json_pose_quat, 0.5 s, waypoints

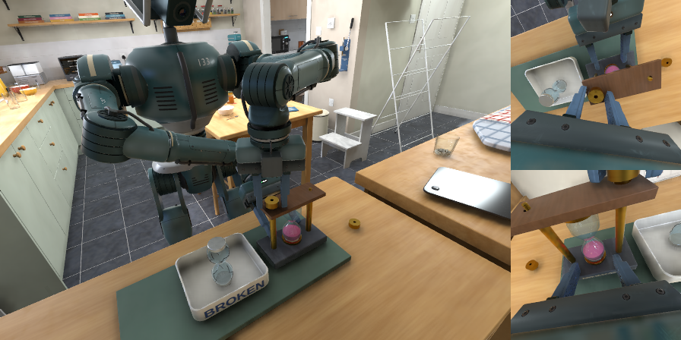R 500 91 47, 84 7 -55, 8 -100 0, 61. L 536 46 156, -1 0 -100, 42 91 -1, 35. Base. Camera 875 -125 437, -80 34 -49, 42 90 -7
{"right": {"position": [0.500, 0.091, 0.047], "rotation": [0.019, -0.878, -0.036, -0.476], "gripper": 0.061}, "left": {"position": [0.536, 0.046, 0.156], "rotation": [0.003, -0.213, -0.977, 0.003], "gripper": 0.035}, "base": [0.000, 0.000, 0.000]}

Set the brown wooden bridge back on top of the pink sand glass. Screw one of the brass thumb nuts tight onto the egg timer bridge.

{"right": {"position": [0.500, 0.090, 0.040], "rotation": [0.019, -0.883, -0.035, -0.468]}, "left": {"position": [0.537, 0.047, 0.156], "rotation": [0.002, 0.185, -0.983, 0.001], "gripper": 0.017}}
